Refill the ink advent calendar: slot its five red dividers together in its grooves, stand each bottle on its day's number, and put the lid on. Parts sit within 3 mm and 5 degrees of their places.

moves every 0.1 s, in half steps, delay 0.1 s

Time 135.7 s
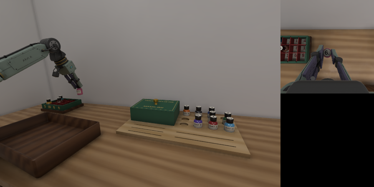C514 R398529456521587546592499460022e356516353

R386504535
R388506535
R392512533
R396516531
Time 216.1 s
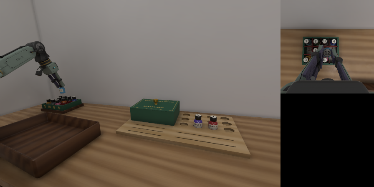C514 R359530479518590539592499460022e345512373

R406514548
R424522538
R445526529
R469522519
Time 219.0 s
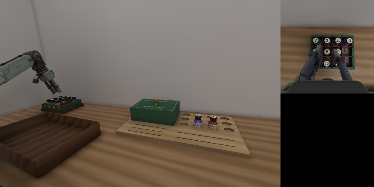C514 R358541481516590541592501461032e344520372

R605502449496502500500
R603502449494502500500
R604500451e500514500
R607502449494500500500e504510502
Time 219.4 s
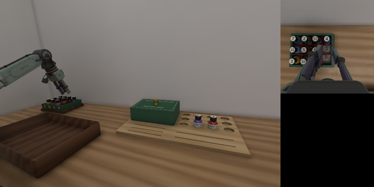C514 R379541470515591539592501461032e341524370

R605502449e508504506
R604500451496502500500e515500515
R606500451496502500500e521500519
R606502451494502500500e527502521
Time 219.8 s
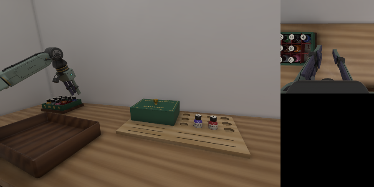C514 R400541460515592537592501461032e343525372

R607500449e529496523
R607500449496500500500
R605504449496500502500
R604498451496500502500e547490532
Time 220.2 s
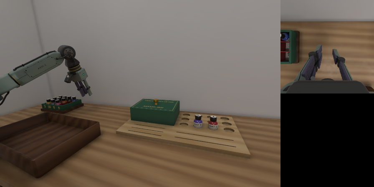C514 R422541449514593534592501461032e350524377

R605500449e551490532
R605500449496502500500e553484532
R602502451494502500500
R602500451e551454524
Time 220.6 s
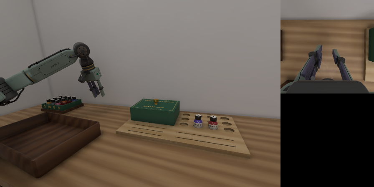C514 R444541439513594532592500460032e361521384

R602500451496500502500e559454525
R602498451496500502500e567466525
R607500449e581486528
R604500451496500500500e585486524
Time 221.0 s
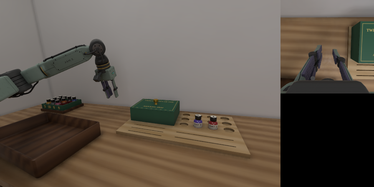C514 R465541428512595529592501460032e375514389

R603500449e587488520
R603500449496502500500e587484514
R607500449
R604500451498500502500
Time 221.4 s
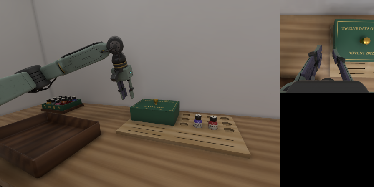C514 R486541418512596527592500460032e394511392

R602500451498500502500
R600500451496500500500e596484494
R605500449496502500500
R602500451
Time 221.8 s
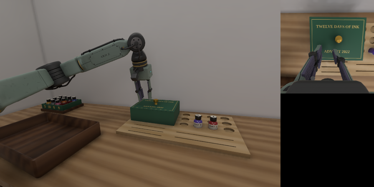C514 R507541408510596524592500460032e415508391

R605500449498500500500
R602500451498500500500e597490471
R603500449496500500500e600486463
R602500451e602486455
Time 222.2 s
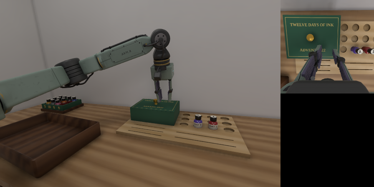C514 R529541397509597522592500460032e436506385

R605500449498500500500e605490445
R604502451498502500500e603494437
R602502451498502500500e602494427
R600508453498500500500e596498416
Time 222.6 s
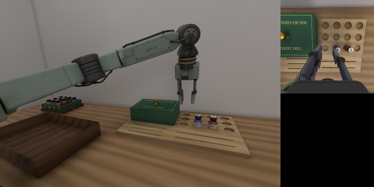C514 R550541386508598519591501459032e458505372

R598512455e597498404
R580522464
R553524476
R529522489
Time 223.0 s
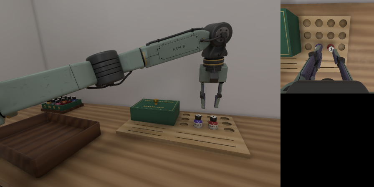C514 R567545378508598519592501460032e475505354

R512516497
hold
hold
R500500502
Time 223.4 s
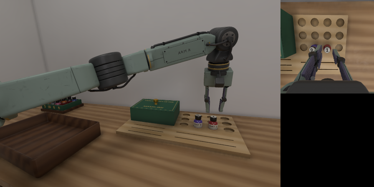C514 R568547378508598519592500460032e476506353

hold
R500504500
R500522500
R500540500
R500546502
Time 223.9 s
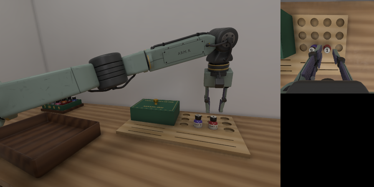C514 R568550378508598519591500460032e475508354

R500538500
R500526500
R500514500
hold
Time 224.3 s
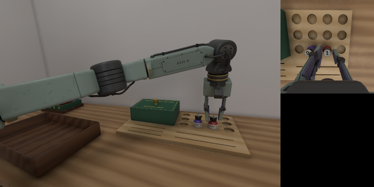C514 R568557378508598519592500460032e474512356

R500502500
R500500500500500500480
hold
hold
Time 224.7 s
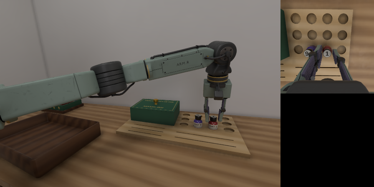C514 R568557378508598519592500460028e474512356

hold
hold
hold
hold
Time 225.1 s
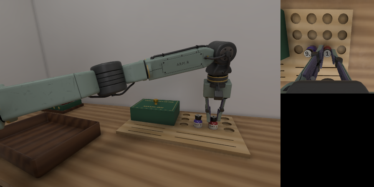C514 R568557378508598519592500460022e474512356

hold
R500480500
R498454500
R496420502
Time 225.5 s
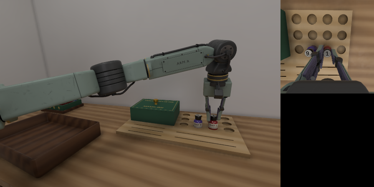C514 R568553378508598519592500460022e475510355

R490400504e503442478
R473396513e486440497
R453404524
R426436539
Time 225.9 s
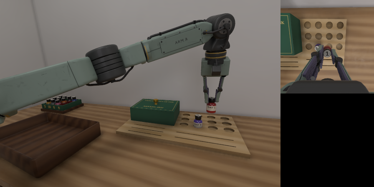C514 R563533380509598520591500460022e472499356

R408472546
R395494553e395506599
R391498553e396506585
R391500553e399508571
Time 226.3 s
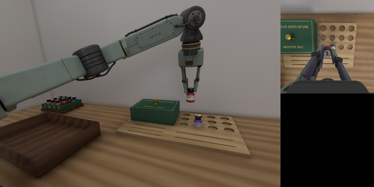C514 R543529390509598520591500460022e452499375

R393500553e395496559
R395502553e394486547
R395502551e396490539
R395502551e400502533
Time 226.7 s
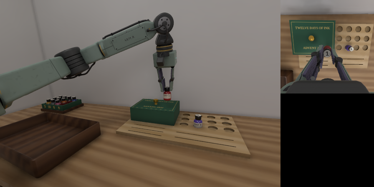C514 R521529401509598520591500460022e430498385

R393502553e401510529
R393502553e401508521
R395500553e397484509
R393500553e398480501
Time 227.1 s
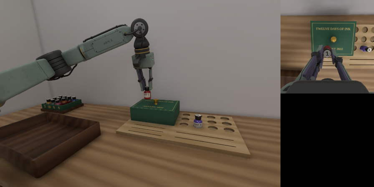C514 R500529412509598520591500460022e409498390

R395498553e406496500
R395500553e410508498
R395500553e416510494
R393500551e416512490
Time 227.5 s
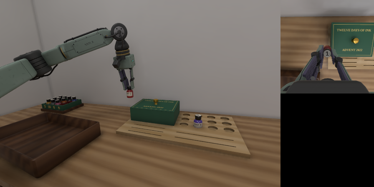C514 R478529423509598519591500460022e390498389

R395500551e424512488
R395500553e427510485
R395500553e433512483
R395500553500498500500e437512481
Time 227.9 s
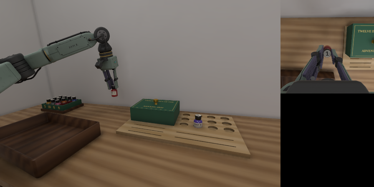C514 R457529434509598519591500460022e374501387

R393500553e439510479
R395498553e447508479
R395500551e451510480
R398500549e457506480
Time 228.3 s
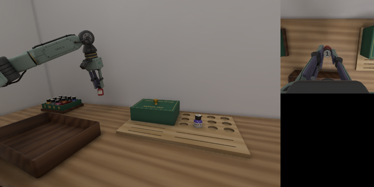C514 R435529445509598519592499460022e363503382

R393500553e461504480
R395500553e471504485
R395500553e475500485
R395500551
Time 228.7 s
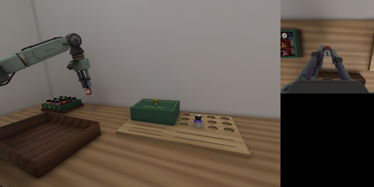C514 R413529456509598519592499460022e356504379

R395500551
R397502551
R393506553e498496500
R399512551502498502500e502494500
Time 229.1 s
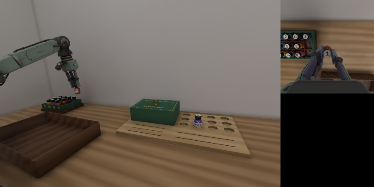C514 R391530467509598518592499460022e354504378

R404518548e508498506
R422526538e508506506
R447530528
R475524515
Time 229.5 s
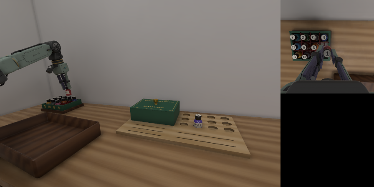C514 R375535475509598519592500461022e356505379

R492516508
R500506502
R500502500
hold
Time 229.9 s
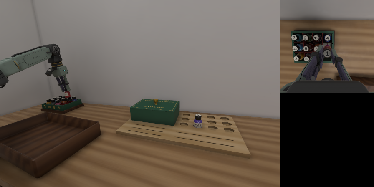C514 R374537476508598520592500461022e355506379

hold
R500522500
R500546500
R500568500
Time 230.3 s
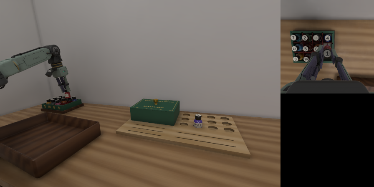C514 R373541476508598520592500461022e354509379

R502570500
R500556500e488526497
R500534500
R500514500
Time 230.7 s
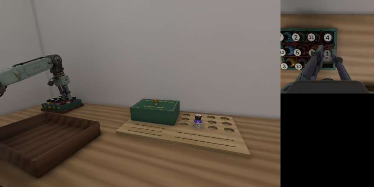C514 R374553476508598520592500461022e351515378

R500508498500500500510
hold
hold
R500500500
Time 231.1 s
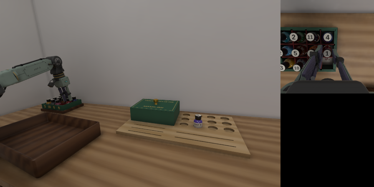C514 R374554476508598520592500461032e351515378

hold
hold
R500474500
R506446498
R531428485
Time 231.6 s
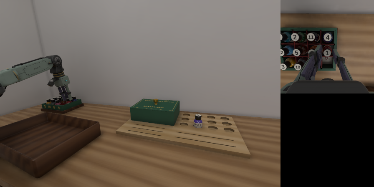C514 R374548475508598520592500461032e352513378

R561436471e502468498
R586458458e494478494
R598482451498500500500
R605498447496500500500
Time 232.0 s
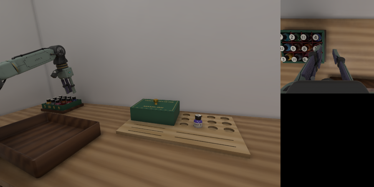C514 R390539468508598520592501461032e351509377

R605500447494500500500e512502509
R605500447494502502500e519498513
R605502449e523498515
R605502449496500500500e529494517
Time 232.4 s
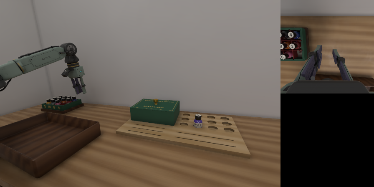C514 R411539457506598517592501460032e355509379

R605502449494500500500
R607500447
R605500447496502502500
R605500447496500502500e553490525
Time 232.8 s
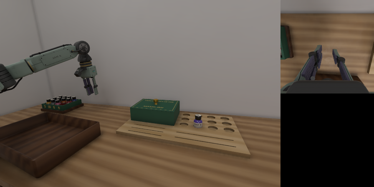C514 R432540446506599514592501460032e363509383

R605500449496500502500e553484521
R605500449496500500500e553464515
R603500449494500500500e561464515
R605498447e569476517
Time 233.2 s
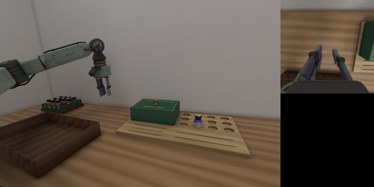C514 R454539435504599511592501461032e374502387

R603500449496502500500e571490517
R603502449496502502500e577494516
R605500449e582490512
R603500449496500500500e582492508
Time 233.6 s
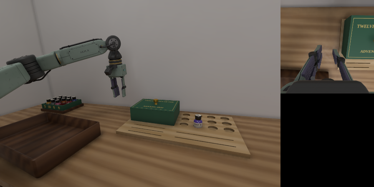C514 R476540424503600509592501460032e391500390

R601500449496500500500e584494504
R603500449496500500500e590496500
R603500449496500502500e594496494
R607500447e601500491
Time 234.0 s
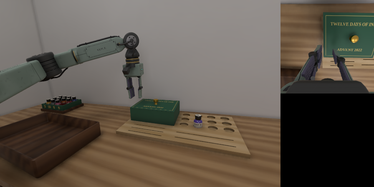C514 R497540414502600506592500460032e410499390

R605500447498500500500e599498485
R605500449498500500500e599498477
R601500449496502500500e599498471
R605500449496502500500e602500463
